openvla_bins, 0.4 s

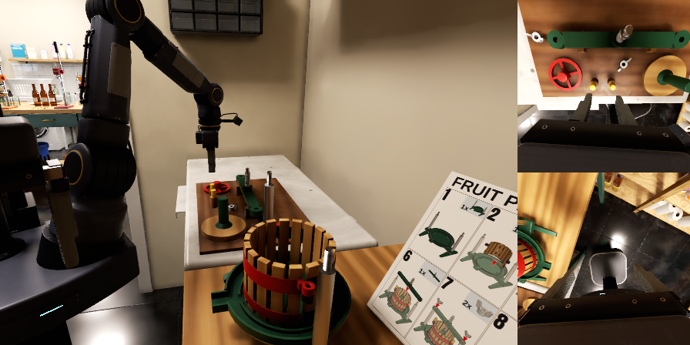R -219 84 230, -1 94 33, -76 21 -62, 110. L -151 -20 947, -1 95 32, 13 32 -94, 43. Base. Camera 436, 1 -94 -33

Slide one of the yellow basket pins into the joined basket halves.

127 128 128 128 128 128 255 122 147 154 129 134 129 99 128 128 128
